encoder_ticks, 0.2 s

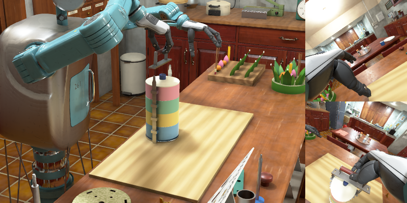R joints 127 22 -78 115 81 -93 112, 448 5 347, 6 33 -94, 98 -19 -1, 9, tips 16 35 124, 21 58 125, 4 60 125. L joints 96 73 -71 116 68 -44 42, 576 264 284, 37 -29 -88, -88 19 -44, 96, tips 15 10 123, 21 -104 125, 4 -104 125. Torso joints 241. Base. Camera 726 -1499 749, -19 91 -36, 98 20 0
3490,2300,1159,3356,2967,995,3317,9,16,35,124,21,58,125,4,60,125,3142,2878,1236,3371,2822,1542,2524,96,15,10,123,21,-104,125,4,-104,125,241,0,0,2048

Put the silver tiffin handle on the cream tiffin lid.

3482,2284,1144,3360,2949,991,3352,0,18,52,118,20,47,121,4,55,122,3142,2878,1236,3371,2822,1542,2524,96,15,11,123,21,-104,125,4,-104,125,241,0,0,2048
